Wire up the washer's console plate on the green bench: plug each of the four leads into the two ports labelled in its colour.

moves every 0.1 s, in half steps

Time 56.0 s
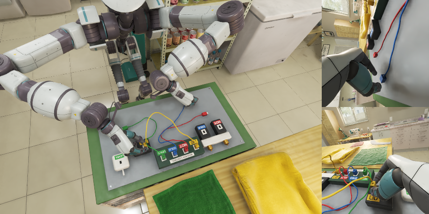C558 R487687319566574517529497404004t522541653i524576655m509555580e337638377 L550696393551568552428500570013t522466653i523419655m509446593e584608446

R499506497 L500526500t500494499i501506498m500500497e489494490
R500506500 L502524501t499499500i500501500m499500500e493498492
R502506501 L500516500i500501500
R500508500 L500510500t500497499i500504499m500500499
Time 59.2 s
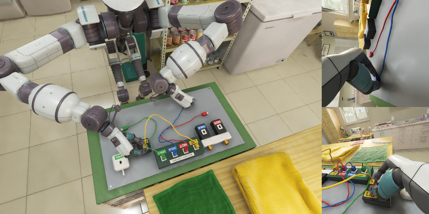C558 R486692318564575517530496405001t528544652i528576655m509556579e337641376 L550701393551568552428501569005t521461653i524426655m509445580e583608444

Lm500500503
hold
hold
R506520501501500503500t497522492e504496497 L504492493487502498500
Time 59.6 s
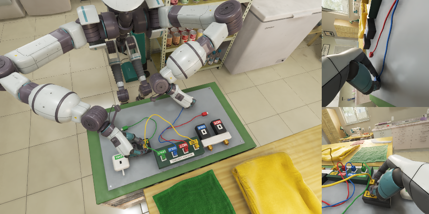C558 R486692319564575517530496405001t528544652i528576655m509556579e337641376 L550701393551569552428501570006t521461653i524426655m509445582e583608444

R504498500t498510497i499488497e504486502 L504474493472504498500t503490498i501507498
R504494502t501500500i501500500 L504456493461506499500t502489497i501508497m500500498
Rt502500500i501501500 L504444491453510497500t501493498i501505498
Ri501501500 L507442486450514498500t501495499i501504499e525474554
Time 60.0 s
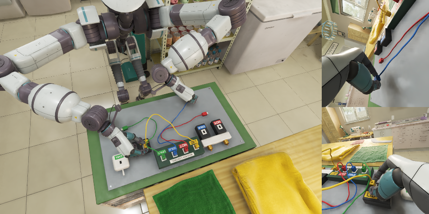C558 R486691319564575518530497405005t527542653i528578655m509556579e337639376 L551692389555579525433524570005t522460653i524426655m509445581e587604452

R500496500t502500499i500501499 L510448476450516502500i501506498e527480558
R496486498t501499499i500501499 L513456469453520506500t501493498i501508498m500500499e541504562
R492474498497500501500t501497499i500503499 L516464463454524507500t501492498e561546563
R488462503488500501500t501497500i500503500 L518468460456528508500t501490497i501509497m500500499e575576570
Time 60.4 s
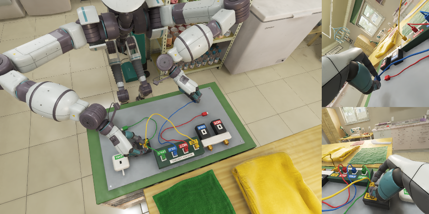C558 R485687318563576516530495405008t528540652i528580654m509556579e336638377 L554682380553584488442546567005t522460653i524426655m509445580e595605465

R483454507476500504500t500497500m500500501 L521474457459532511500t501489497i501511497m500500499e575596579
R477452511465502507500t496497501i497501501m500499506 L522478455465536516500e574606594
R475452519456502512500t494497501i496500500m500500507 L524480451470538521500t502489497i502511497e567604604
R473456527453504515500t494497501m500500507 L527484449477540524500
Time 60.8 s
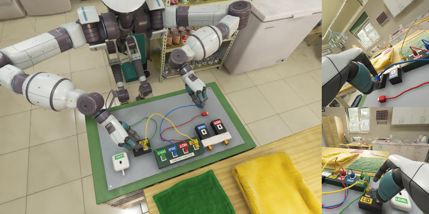C558 R480677321558581493530471409012t524536653i525582655m509555585e330637381 L557677369535583457453555569004t521460653i524426655m509445579e610625483

R472462535454508517500i498500500m500500507 L529488445483542530500
R471472541456510521500m500499506 L528492442491540536500
R473480547459512525500t499499500i499500500m500499505e492492507 L529498441499536539500e514526558
R474494549465516530500m500500502e508482497 L530504439504534542500e507514535
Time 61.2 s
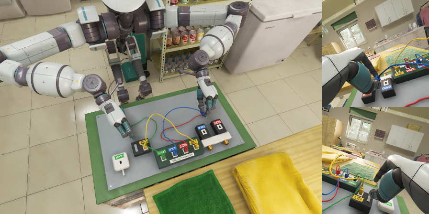C558 R473671329544582463529448420013t522535653i523582655m509554592e326637384 L561676356501586449459546579004t522460653i524426655m509445579e616633499

R477506551471520532500m500500501e526476484 L529508436508530544500e503506512
R481516548478522536500e544470473 L527518440511526546500e498500490
R485522544485522539500 L525524443514522545500e494492475
R487530540494520544500 L524530451515516543500e495504469
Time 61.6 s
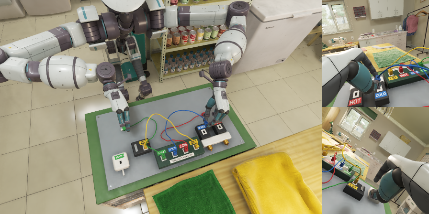C558 R468674338516582445531443424013t521534653i523582655m509554592e334631380 L565679345465585460462526589004t522460653i524426655m509445579e615632498

R491534538500518545500 L519534460517512542500e498528463
R493538532505518545500 L516538472521508544500e502554468
R495542529510518547500 L513534482523506545500
R497548525513516551500 L509528491519506534500
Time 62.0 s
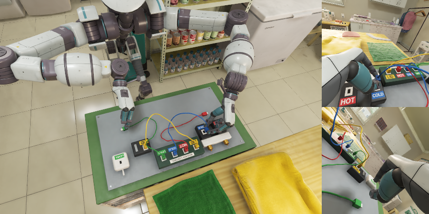C558 R465681344487584447537455419013t521534653i523582655m509554592e350623372 L567686341441576474463503593004t522460653i524426655m509445579e615641491

R500548518517512551500 L502516496509504518500t502493498i501507497
R503546512520510550500e597470474 L498508499t501496499i500504498
R504540506520508550500 L499504502m500500501
R507532504518506549500 Lm500500502
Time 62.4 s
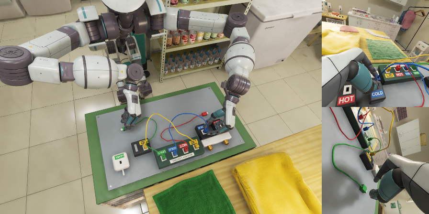C558 R463691347450577461543483411013t521534653i523582655m509554592e370618367 L567688341435572478465496594005t522460653i524425654m509445580e615644490

R507526499519502547500
R505518498516500537500
R503508499509500518500 L498500499
hold
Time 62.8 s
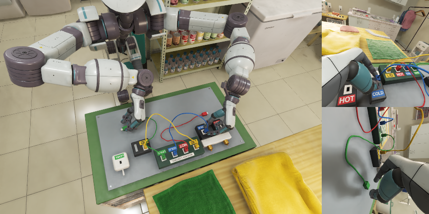C558 R464694347434568468544500410013t521534653i523582655m509554592e382616365 L567688340435572478465496594005t522460653i524425654m509445581e615644490

hold
hold
hold
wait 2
L499498502
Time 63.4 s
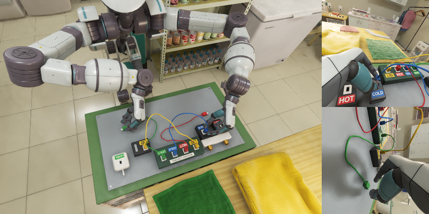C558 R464694347434568468544500410013t521534653i523582655m509554592e382616365 L567688340435573478465497594005t522460653i524425654m509445581e615644490

L498498504
L498498504
L498498504
hold
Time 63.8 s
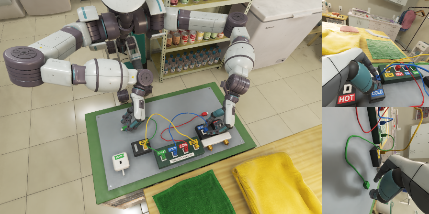C558 R464693347434568467545500410013t521534653i523582655m509554592e382616365 L566688341435573478465497594005t522460653i524425654m509445581e615643490

L500500500
hold
R502506501500498500500e502494501 L499502502497500501500
R503514504500494500500t500504499i500496499 L499504506495500502500
